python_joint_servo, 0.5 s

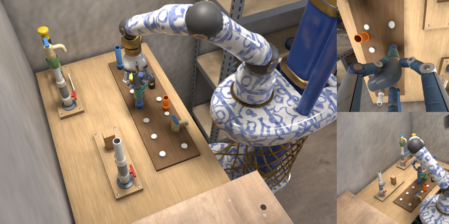R joints -11 43 -60 108 45 58 -33, 431 -231 159, 0 3 -100, 81 -58 -2, 25, tips 0 -21 145, 20 11 145, -15 9 144. Torso joints 554. Base. Camera 681 648 1091, -25 -58 -78, -91 40 0
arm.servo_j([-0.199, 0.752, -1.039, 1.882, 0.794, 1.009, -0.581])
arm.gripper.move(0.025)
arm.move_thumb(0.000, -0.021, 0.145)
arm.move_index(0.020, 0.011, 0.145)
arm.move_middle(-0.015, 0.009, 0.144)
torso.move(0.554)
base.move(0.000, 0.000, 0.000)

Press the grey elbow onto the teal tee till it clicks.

arm.servo_j([-0.190, 0.783, -1.028, 1.885, 0.827, 0.996, -0.603])
arm.move_thumb(0.001, 0.013, 0.122)
arm.move_index(-0.021, -0.015, 0.107)
arm.move_middle(0.019, -0.011, 0.114)
